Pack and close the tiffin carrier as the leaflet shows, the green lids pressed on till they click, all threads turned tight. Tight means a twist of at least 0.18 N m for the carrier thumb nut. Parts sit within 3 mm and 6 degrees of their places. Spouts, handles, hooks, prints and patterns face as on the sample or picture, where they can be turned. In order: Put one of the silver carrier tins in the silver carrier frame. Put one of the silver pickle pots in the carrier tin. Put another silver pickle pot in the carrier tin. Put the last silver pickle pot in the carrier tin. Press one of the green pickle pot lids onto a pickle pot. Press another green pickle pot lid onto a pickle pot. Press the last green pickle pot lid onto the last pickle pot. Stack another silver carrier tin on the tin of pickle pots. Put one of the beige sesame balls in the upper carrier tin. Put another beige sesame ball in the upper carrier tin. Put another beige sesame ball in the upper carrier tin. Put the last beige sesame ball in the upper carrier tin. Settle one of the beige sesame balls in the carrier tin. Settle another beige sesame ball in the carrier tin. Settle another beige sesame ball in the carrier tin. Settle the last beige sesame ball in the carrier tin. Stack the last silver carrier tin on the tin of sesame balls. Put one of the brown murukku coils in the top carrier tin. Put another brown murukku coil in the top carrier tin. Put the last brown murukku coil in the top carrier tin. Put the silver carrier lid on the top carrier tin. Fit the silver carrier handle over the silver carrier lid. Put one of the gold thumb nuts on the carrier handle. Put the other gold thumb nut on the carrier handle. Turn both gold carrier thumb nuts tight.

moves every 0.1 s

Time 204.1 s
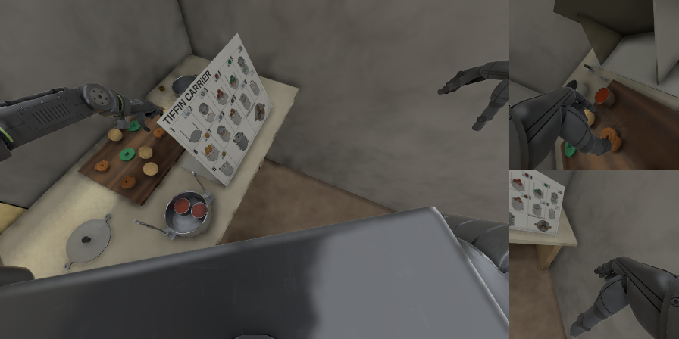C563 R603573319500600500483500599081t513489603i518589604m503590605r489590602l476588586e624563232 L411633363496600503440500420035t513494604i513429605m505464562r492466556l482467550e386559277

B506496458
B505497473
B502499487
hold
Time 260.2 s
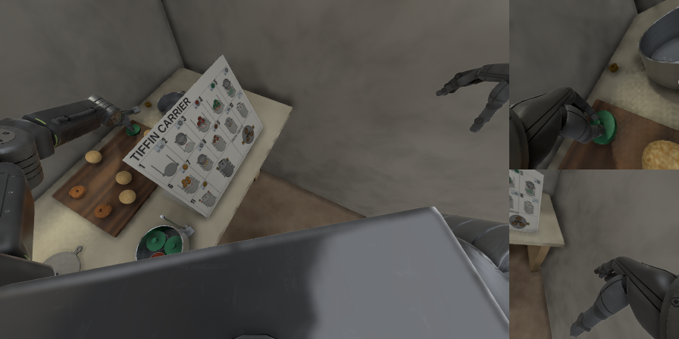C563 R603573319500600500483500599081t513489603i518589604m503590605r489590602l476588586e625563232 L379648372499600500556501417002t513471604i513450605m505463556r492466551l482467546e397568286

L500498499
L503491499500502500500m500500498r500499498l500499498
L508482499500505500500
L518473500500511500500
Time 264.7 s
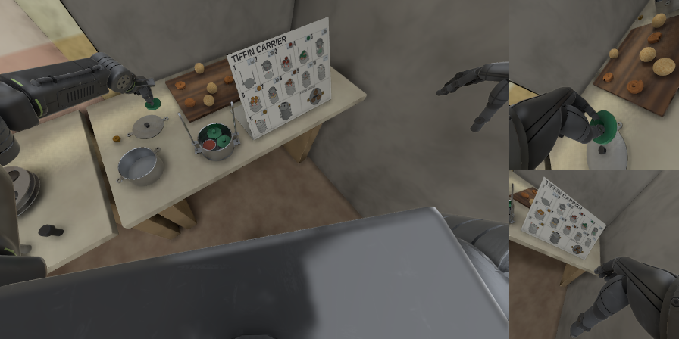C563 R603573319500600500483500599081t513489603i518589604m503590605r489590602l476588586e625563232 L410624383500600500521500402002t513471604i513450605m505462553r491464547l482465543e400554291

L568481508501507500500
L565482484501507500500t502489496
L560484464501507500500
L555487450500507500500e485476488
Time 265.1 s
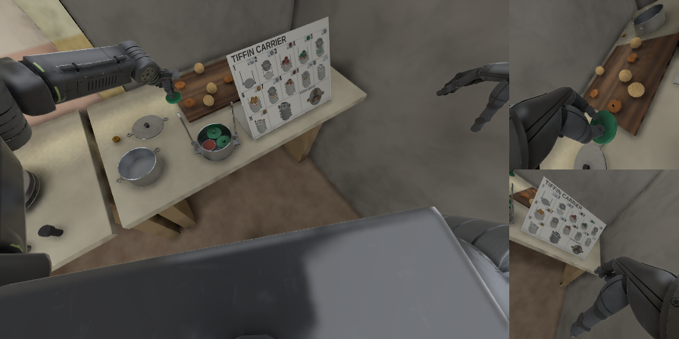C563 R602573319500600500483500599081t513489603i518589604m503590605r489590602l476588586e624563232 L430618383499600501513501401002t513471604i513450605m505462553r491464547l482465543e404549294

L551489442500506499500e484478487
L550489439499506499500e487479488
L549492438499506499500
L548501440499506499500
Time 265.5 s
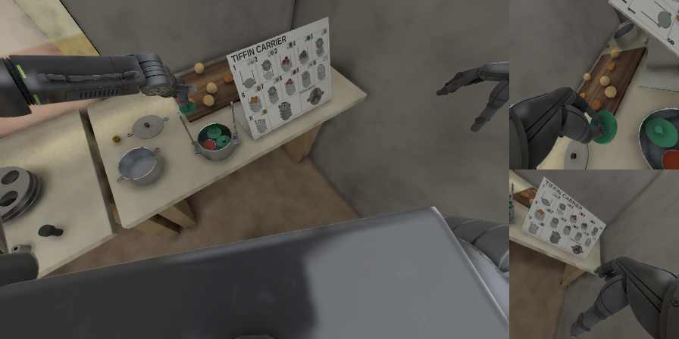C563 R603573319500600500483500599081t513489603i518589604m503590605r489590602l476588586e624563232 L446615366500600501507501400002t513471604i513450605m505462553r491464547l482465543e400542290

L544515444499506500500
L534534456e505518506
L522548470e508527509
L511547483
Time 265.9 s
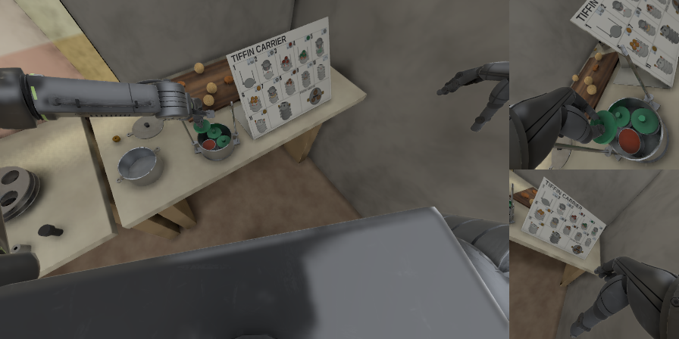C563 R602573320500600500483500599081t513489603i518589604m503590605r489590602l476588586e624563233 L457622352499600500502500400002t514471604i513450605m505462553r491464547l482465543e400546291

L505537491
L501524495500501499500
L500514497
L499508498
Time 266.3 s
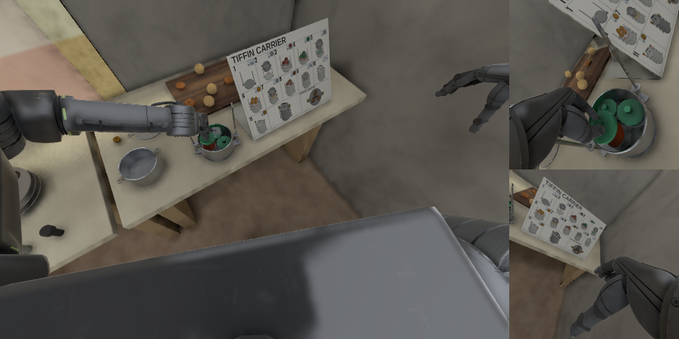C563 R602574319500600500483500599081t513489603i518589604m503590605r489590602l476588586e624563232 L459633350500600500501500400002t514471604i513450605m505462553r491464547l482465543e401553292

hold
L499502499
hold
hold
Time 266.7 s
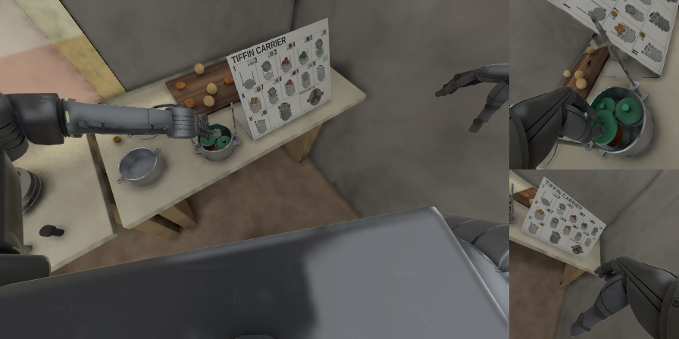C563 R602574319500600500483500599081t513489603i518589604m503590605r489590602l476588586e624563232 L458634349500600500501500400002t514471604i513450605m505462553r491464547l482465543e401553292

hold
L500500499501498500500
L500501499502496501500
L500502498502494501500
L500503498502493501500
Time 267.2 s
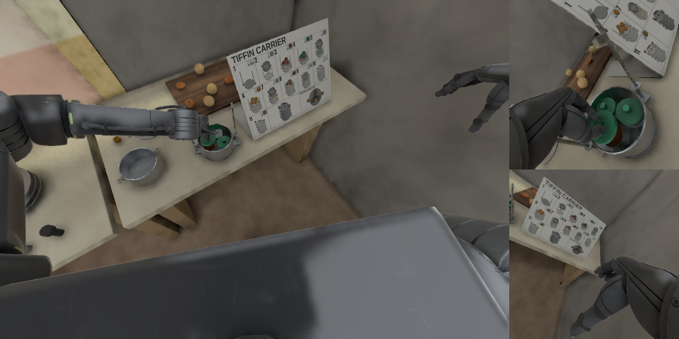C563 R602574319500600500483500599081t513489603i518589604m503590605r489590602l476588586e624563232 L459635349499600501505501400002t514471604i513450605m505462553r491464547l482465543e402554292

L500504498502493501500
L500506498502494501500
L499509498502496501500
L498513497
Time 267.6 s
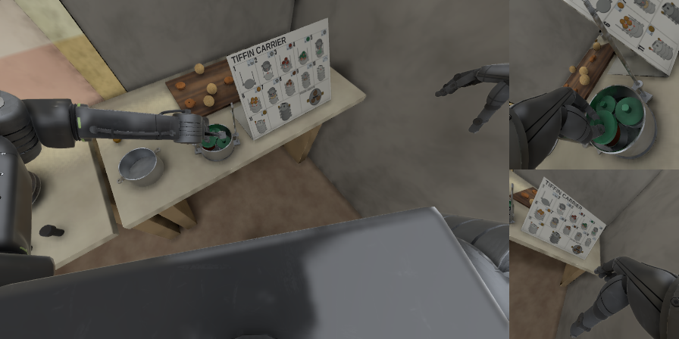C563 R602574319500600500483500599081t513489603i518589604m503590605r489590602l476588586e624563232 L459637349498600503511503401002t514471604i513450605m505462553r491464547l482465543e403556293

L497514496e502508501
L497514496e502506501
L498512497
L498511498
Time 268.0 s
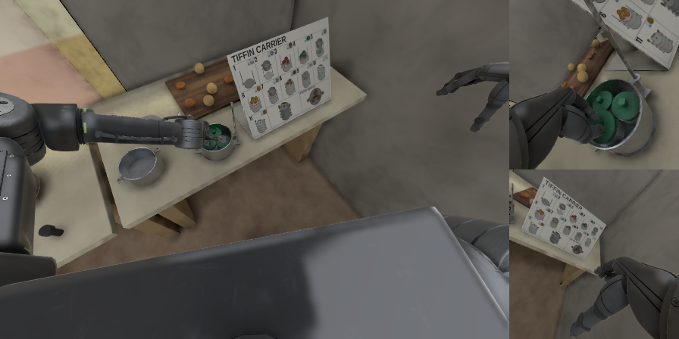C563 R602573319500600500483500599081t513489603i518589604m503590605r489590602l476588586e624563232 L458641349498600504512504401002t514471604i513450605m505462553r491464547l482465543e404558293

hold
L499504499
hold
hold
hold
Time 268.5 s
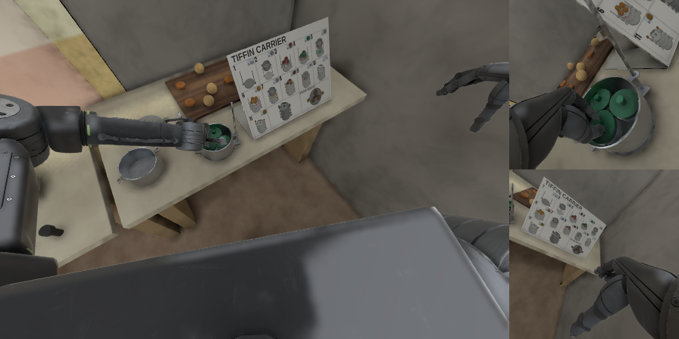C563 R602573319500600500483500599081t513489603i518589604m503590605r489590602l476588586e624563232 L458642349498600503512504401003t514471604i514450605m505462553r491464547l482465543e404559293

Lt501495498i501506498
Lt500499500i500500501
Lt500501500i500499500
Lt500501500i500498500
Lt500502500i500498499
Lt500503500i500497500
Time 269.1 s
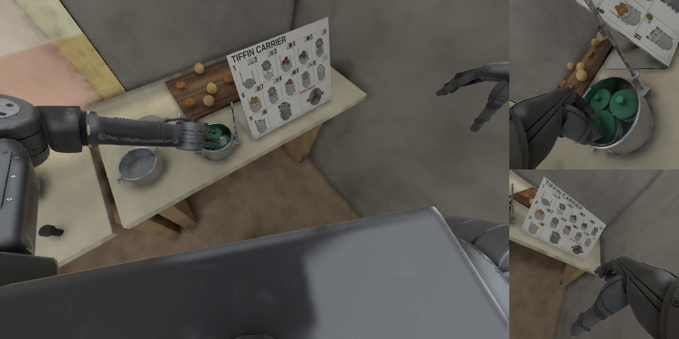C563 R602573319500600500483500599081t513489603i518589604m503590605r489590602l476588586e624563232 L458642349498600503512504401006t513473604i513448605m505462553r491464547l482465543e404559293

Lt500506500i500494500m500501503r500500502l500500502
Li499495500m500502504r500501503l500501503
Lt499504500m500501506r500502506l500502505
Lm500500505
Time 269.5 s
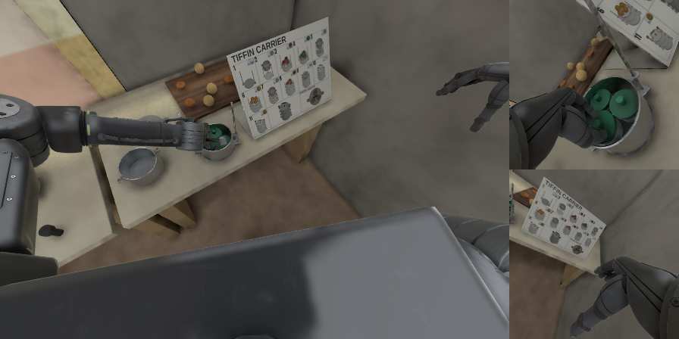C563 R602573319500600500483500599081t513489603i518589604m503590605r489590602l476588586e624563232 L458642349498600503512504401013t513479604i513442605m505464558r491466551l482467547e404559293

Li500499500m500499505r500500503l500500503
Lt500501500m500499503r500500503l501500501
L499501499m500500502r500500502l501500501
L499503499m500500501l501500501
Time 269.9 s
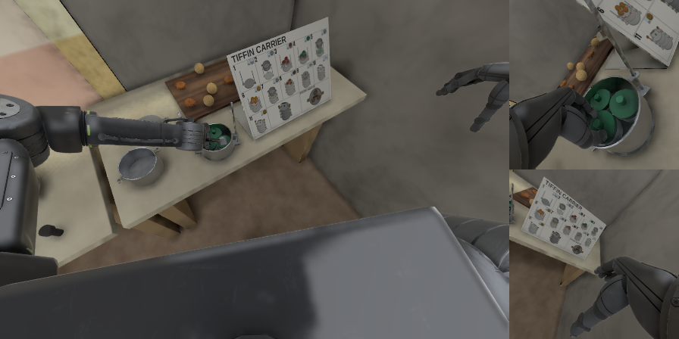C563 R602573319500600500483500599081t513489603i518589604m503590605r489590602l476588586e624563232 L458642349498600503512504401015t513480604i513441605m505463562r492466555l482467549e404560293

L499505499r500500501l500500501
L499507499l500500501
L499510499
L499512500t500495499i500505499
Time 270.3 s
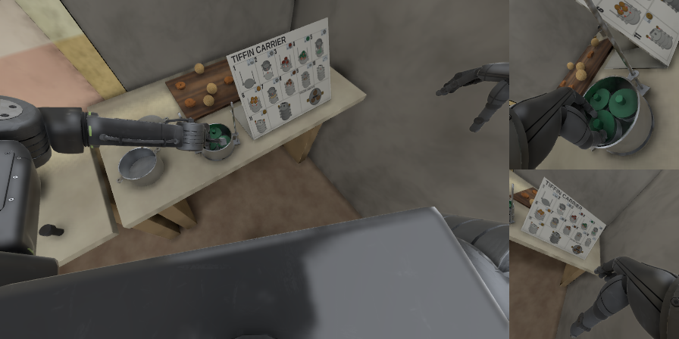C563 R602573320500600500483500599081t513489603i518589604m503590605r489590602l476588586e624563233 L458643349498600504512504401015t512480604i513441605m505463562r492466555l482467550e404560294

L499514500t501490498i501510498m500500497r500500497l500500498
L499516499t502485497i502515496l501500498
L498516500t502483496i502515496
Lt502487498i501508498m500500497r500500498l501499498
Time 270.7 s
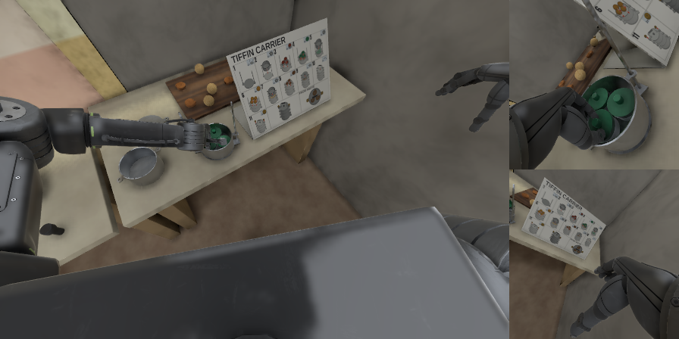C562 R602573320500600500483500599081t513489603i518589604m503590605r489590602l476588586e624563234 L458644350498600503511503401009t511477603i513448604m505463559r492466553l482467548e404561295

Lt503491499i501505499r500500498
L497516501t502494500i500502500m500500497r500500498l500500498
Lt502496500i501500500m500500497r500500498l500500498
Lt502498501i500499501r500499498
Lt502499501i500498501m500499500r500499499
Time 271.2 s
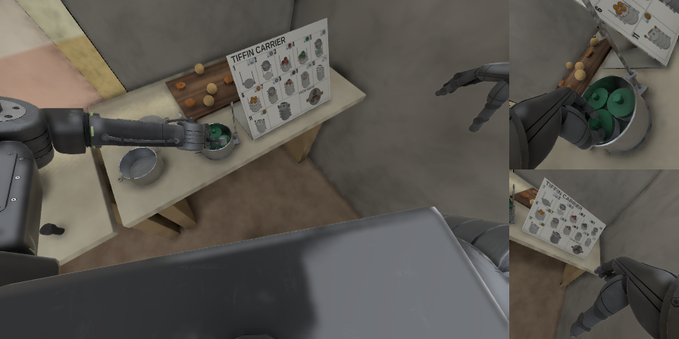C562 R602573320500600500483500599081t513489603i518589604m503590605r489590602l476588586e624563234 L458643350498600503511503401009t511477603i513447604m506463555r492466550l482466545e404561295

L497513501t502500501i500497501m500500501r500499500l500500501
L497507501t502502501i500495501m500500502r500500502l500500502
L497503501t501505501i499492501m500502504r500502503
L498499501t501506501i499491501m500500506r500501505
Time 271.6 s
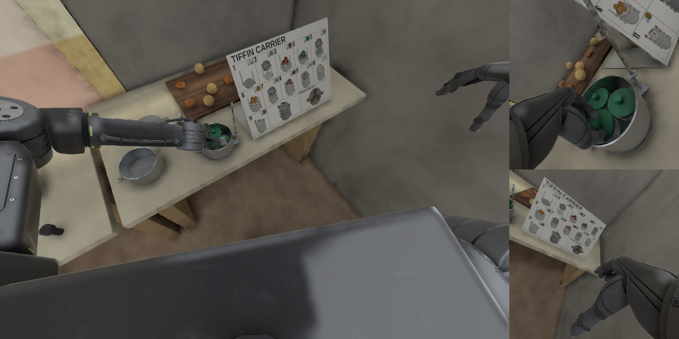C563 R602573320500600500483500599081t513489603i518589604m503590605r489590602l476588586e624563233 L458643349498600503511503401011t512478603i513445604m506464558r492466552l482466547e404561294

L498495500t502507501i499491501l500500501
L499491499t501506502i499493501l500500501e500492501
L499486498t501506501i500498500m500500502l500500501
L500483498t500502500r500500501l500500501
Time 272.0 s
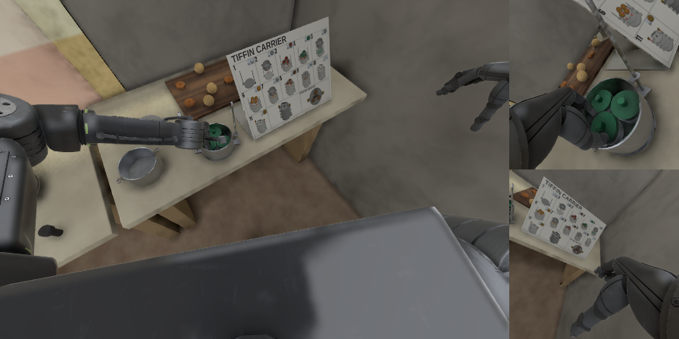C563 R602573319500600500483500599081t513489603i518589604m503590605r489590602l476588586e624563232 L458640349498600503512504401022t513485605i513437605m506464562r492466555l482466548e404559293

L500484498t500499500i500501500l500500501
L499487499i500501500l500500501
L499491499t500498500l501501502
L499495499
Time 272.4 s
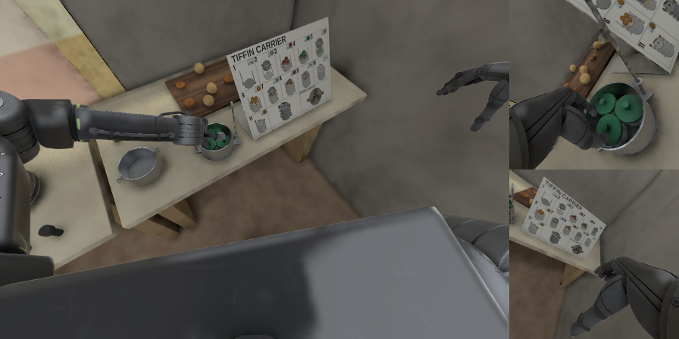C563 R602573319500600500483500599081t513489603i518589604m503590605r489590602l476588586e624563233 L458637349498600504512504401020t513484605i513438605m506464563r492466556l482467549e403556293

L499497499
L499498499
hold
hold
hold
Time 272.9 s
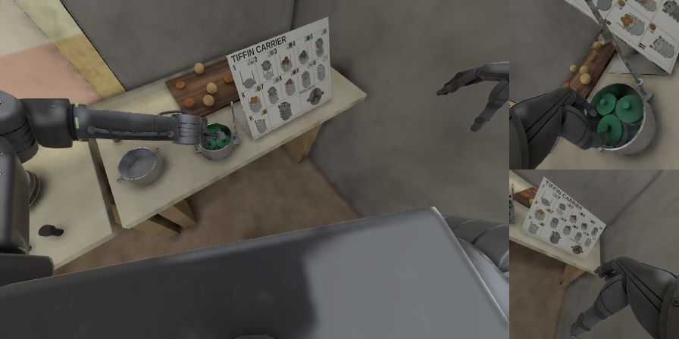C563 R602573319500600500483500599081t513489603i518589604m503590605r489590602l476588586e624563232 L458636349498600503512504401020t513483604i513438605m506464563r492466556l482467550e403556293

L500489499t500506500i500494500
L500477499t500512500i500488500
L500459499t500517500i500484500e495474496
L499445497t500516500i500484500e493464494
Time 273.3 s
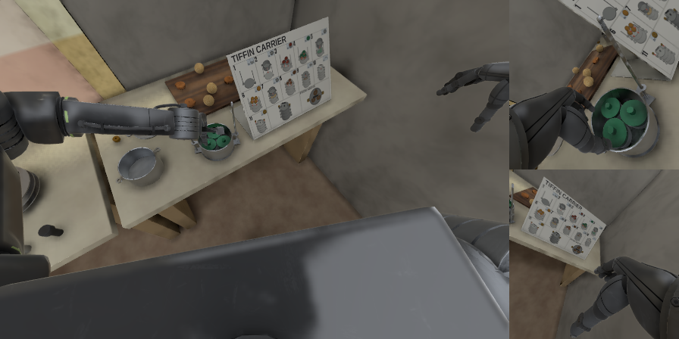C563 R602573319500600500483500599081t513489603i518589604m503590605r489590602l476588586e624563232 L458629349498600504512504401039t513496605i513425605m506464563r492466556l482467550e402553292

L497435490i500490500
L496435479
L491449461500499500500
L484468447500498500500e472480471
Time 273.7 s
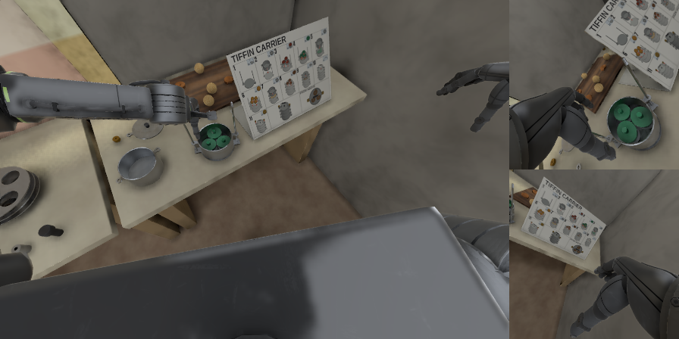C563 R602573319500600500483500599081t513489603i518589604m503590605r489590602l476588586e624563232 L457611342498600504512504401051t513504605i513417605m506464563r492466556l482467550e397541288

L470490445499494500500
L455508453499490499500
L442521468498485499500
L434529481498482499500e468518460
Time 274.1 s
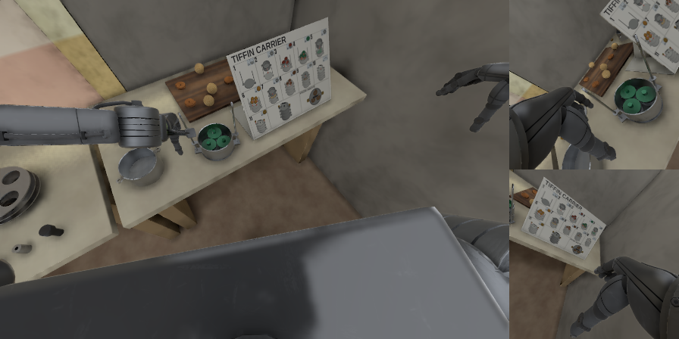C563 R602573320500600500483500599081t513489603i518589604m503590605r489590602l476588586e624563233 L444613330499600503522504403051t513504605i513417605m506464563r492466556l482467550e386541277

L431533489498481499500e473518462
L430534493498480499500e477518464
L429534495499480499500e480515466
L429534496499480499500e482520466
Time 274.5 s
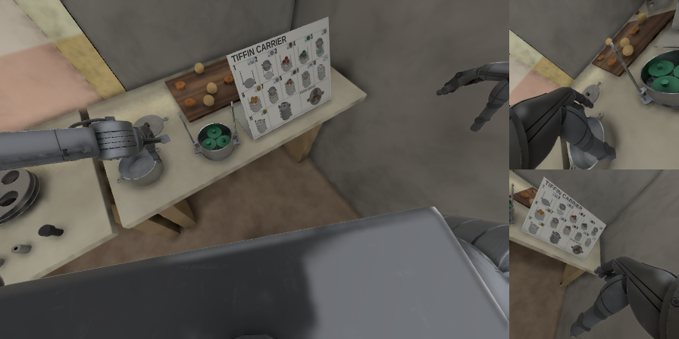C563 R603573320500600500483500599081t513489603i518589604m503590605r489590602l476588586e625563233 L423623328500600501542501409051t513504605i513417605m506464563r492466556l482467550e378547265

Re500503501 L430533496499480500500e485521469
L435532496499482500500
L450526496499486500500
L467521497500491500500
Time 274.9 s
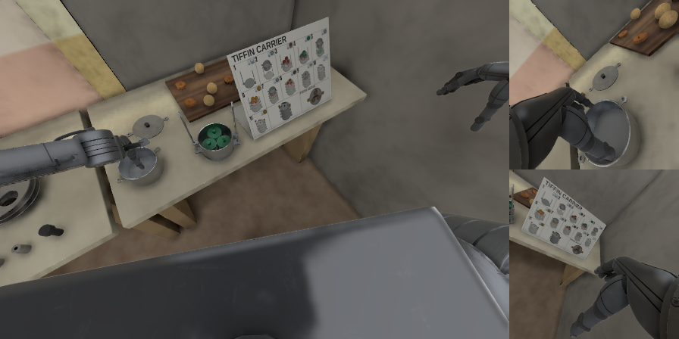C563 R603573320500600500483500599081t513489603i518589604m503590605r489590602l476588586e625563233 L405632327500600500557500418051t513504605i513417605m506464563r492466556l482467550e374552257

L482515498
L491510499500497500500
L495506499
hold
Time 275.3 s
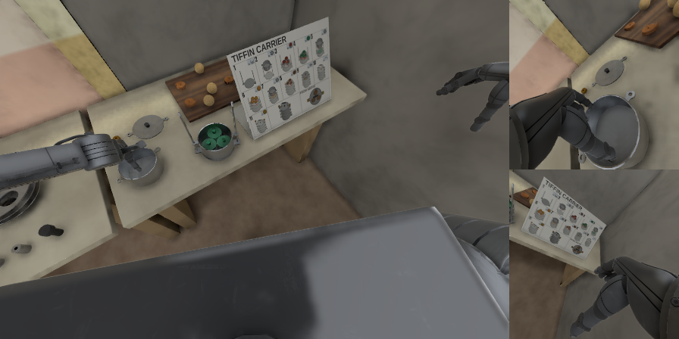C563 R603573320500600500483500599081t513489603i518589604m503590605r489590602l476588586e625563233 L401635327501600500560499420051t513504605i513417605m506464563r492466556l482467550e374554256

hold
L499501499
hold
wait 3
L500499499t500501500i501499500m499500503
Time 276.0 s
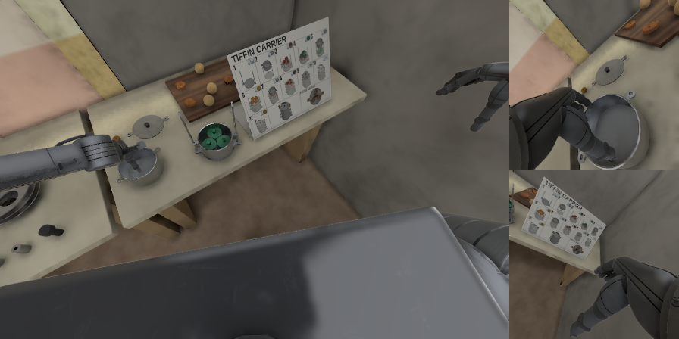C563 R603573320500600500483500599081t513489603i518589604m503590605r489590602l476588586e625563233 L401636327500600500560500420051t513504605i513417605m506464563r492466556l482467550e374554256

Lt500503500i503497500m499496519
Lt500505499i506495499m499477536
Lt500506499i506495499m500456538
Lm499452524
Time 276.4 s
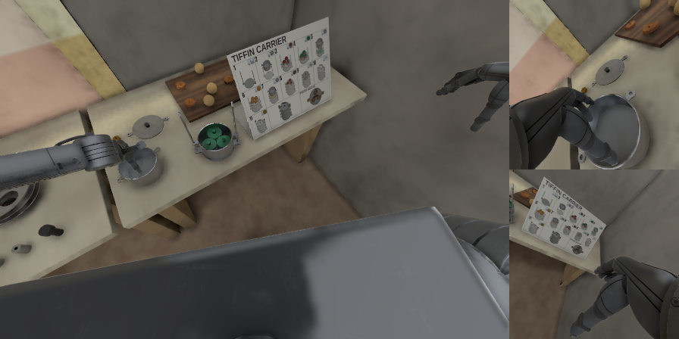C563 R603573320500600500483500599081t513489603i518589604m503590605r489590602l476588586e625563233 L401636327500600500560500420073t513509604i519412605m504436603r492466556l482467550e374554256

Lm502468507
Lm501483500
hold
hold
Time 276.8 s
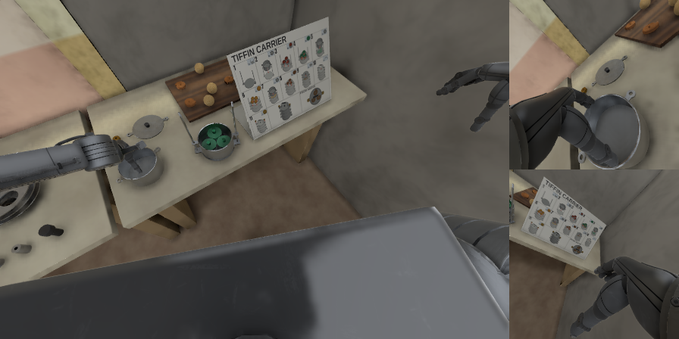C563 R603573320500600500483500599081t513489603i518589604m503590605r489590602l476588586e625563233 L401636327500600500560500420081t513511603i519411604m505410605r492466556l482467550e374554256

Lm500499500
Lt500493501i500507501m500505500
hold
Lm500505500
Lt500496501m500501500
L500504500t499500500m500502500
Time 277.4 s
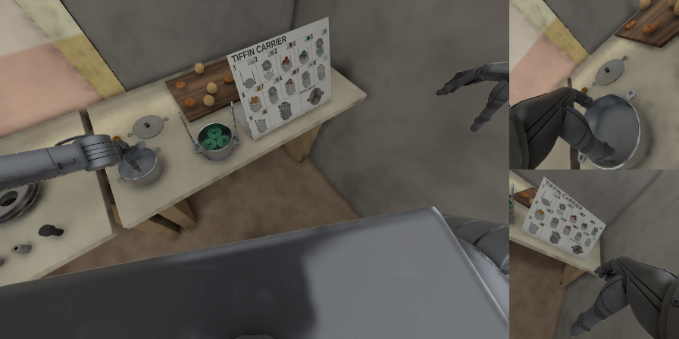C563 R603573320500600500483500599081t513489603i518589604m503590605r489590602l476588586e625563233 L401636327500600500560500420074t513503604i519418605m505415605r492466556l482467550e374554256

L500512500501500501500
L500521500t500501500e503513506
L500529500e504518507
L500532500e505517509
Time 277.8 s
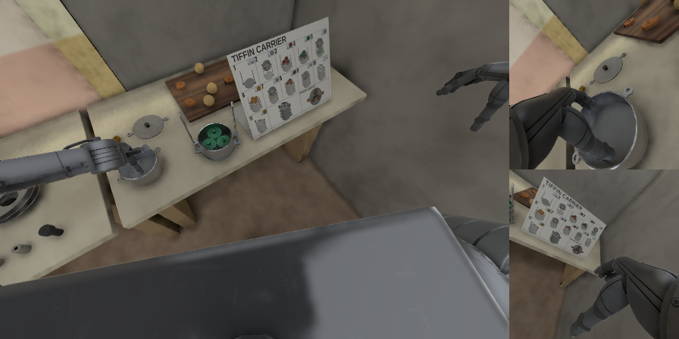C563 R603573320500600500483500599081t513489603i518589604m503590605r489590602l476588586e625563233 L401641327500600500560500420074t512504604i519418605m505417605r492466556l482467550e375557258

L500530499
L500523499
hold
L500506499
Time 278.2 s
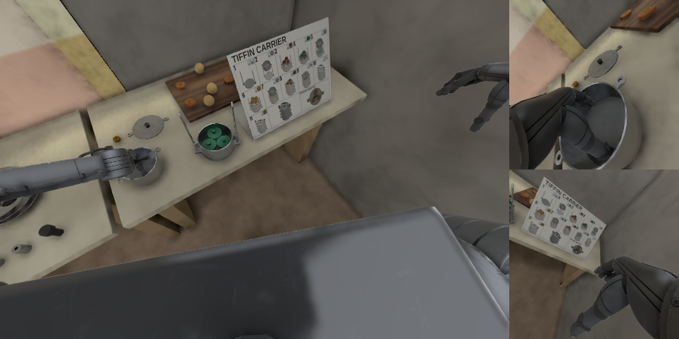C563 R603573320500600500483500599081t513489603i518589604m503590605r489590602l476588586e625563233 L401649327500600500560501420074t513504605i519418605m505417605r492466556l482467550e376561260

hold
hold
hold
Lt499507499i498499501m498492500
Lt498515495i500482494m498484497
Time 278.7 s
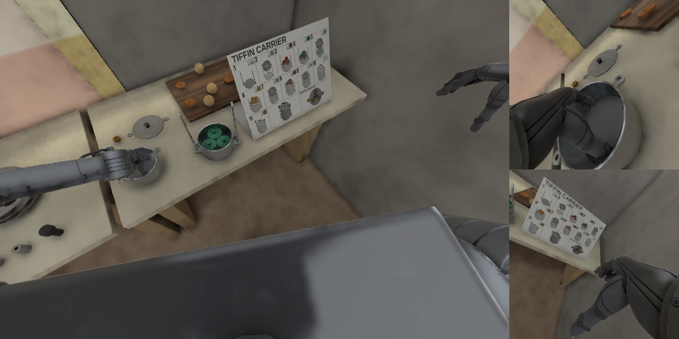C563 R603573320500600500483500599081t513489603i518589604m503590605r489590602l476588586e625563233 L401650327500600501560501420076t512505605i519417606m505416605r492466556l482467550e376562260

Lt497519492i500481493m499484497
Lt498518491i501487494m500487497
Lt499517491i501490494m500483494
Lt498519489i501492495m499481492
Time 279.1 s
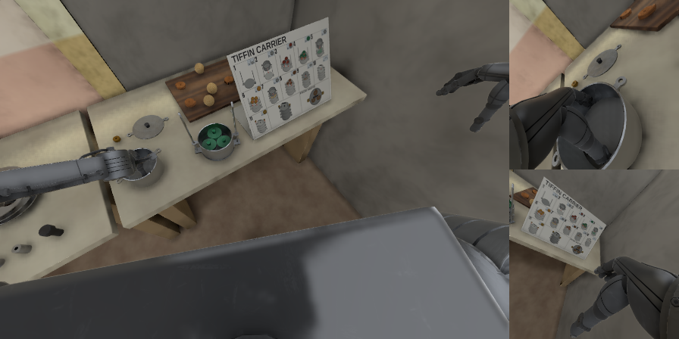C563 R603573320500600500483500599081t513489603i518589604m503590605r489590602l476588586e625563233 L401650327499600501560501420081t509510603i519404601m504407605r492466556l482467550e376562260

Lm499481492
Lt500521488m498481492
Lt503522488m498481491
Lt506521490m497481491
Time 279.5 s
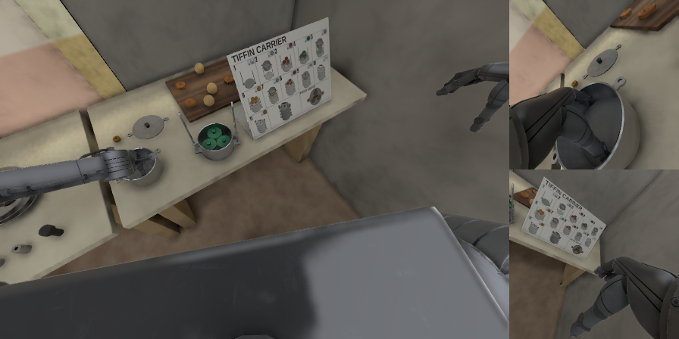C563 R603573320500600500483500599081t513489603i518589604m503590605r489590602l476588586e625563233 L401650327500600500560501420081t507508603i519403601m504403605r492466556l482467550e376562260

hold
hold
hold
L500490499
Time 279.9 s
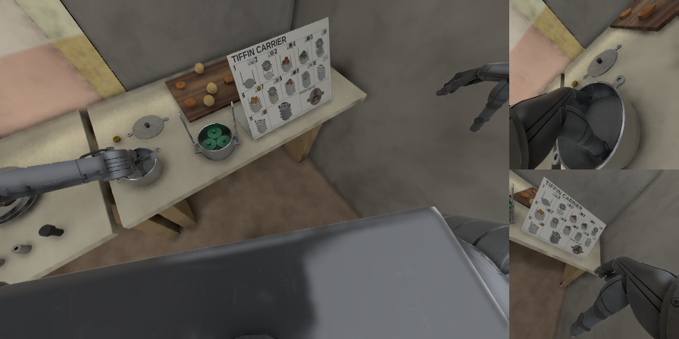C563 R603573320500600500483500599081t513489603i518589604m503590605r489590602l476588586e625563233 L401650327500600500560501420081t510507604i519402600m503402605r492466556l482467550e376562260

L500478499
L500460499
L500445500
L503434500500501500500
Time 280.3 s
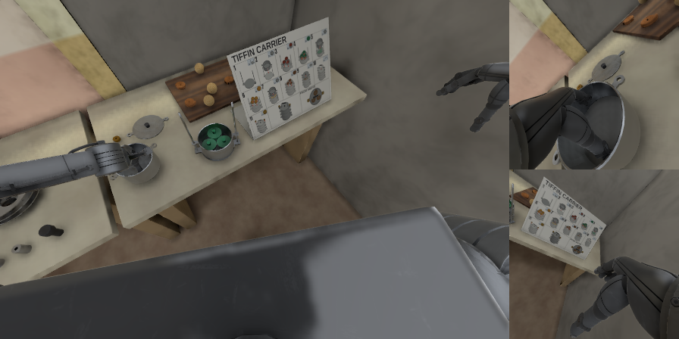C563 R603573320500600500483500599081t513489603i518589604m503590605r489590602l476588586e625563233 L401641327500600501560501420081t510507604i519402600m503402605r492466556l482467550e375558257

L508428502500503500500e493474484
Re500498500 L517427505500506500500e497474491
L526429509500509500500e501475501
L536435512500512500500e504475510
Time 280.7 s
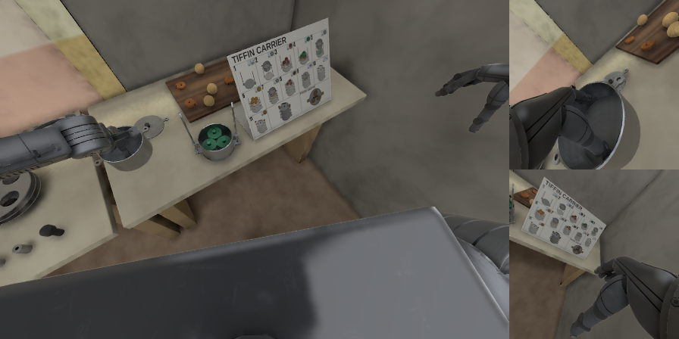C563 R603574320500600500483500599081t513489603i518589604m503590605r489590602l476588586e625563233 L405620329500600501557501418081t510507604i519402600m503402605r492466556l482467550e373551253

L543439515499514500500
L548442517499516500500
L551445518500517500500
L554448519500518500500e519470532
